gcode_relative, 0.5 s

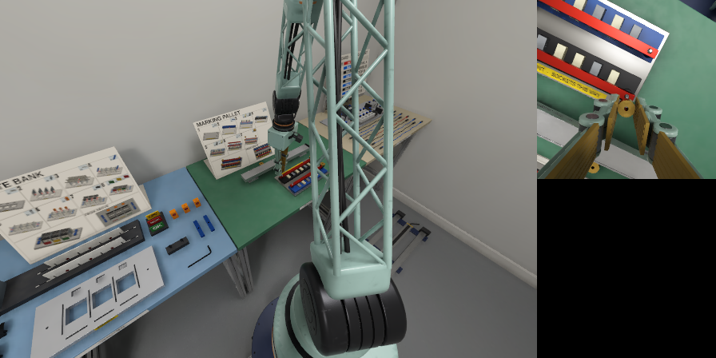R 565 -291 83, 0 0 -100, -35 94 0, 24. Camera 45 162 717, 56 -41 -71, -59 -81 0

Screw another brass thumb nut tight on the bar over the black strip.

G91 G1 X-10.3 Y-4.1 Z-2.6 A0.0 B0.2 C0.3 S14.5
